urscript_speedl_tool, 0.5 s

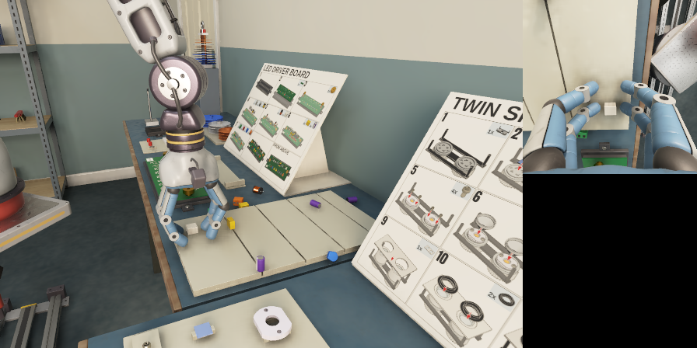R -117 312 521, 2 100 -4, -92 0 -40, 31, tips 18 -23 146, 18 23 147, -18 23 147, -18 -23 147. Base. Camera 339, 0 37 93, 100 0 0

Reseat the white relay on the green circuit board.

speedl(in_tool([0.000, 0.000, 0.000, 0.00, 0.00, 0.00]), a=5)
rq_move(238)
set_thumb([0.000, 0.017, 0.000])
set_index([0.000, -0.020, -0.002])
set_middle([0.000, -0.019, -0.002])
set_ring([0.000, 0.019, -0.002])
set_base([0.000, 0.000, 0.000])
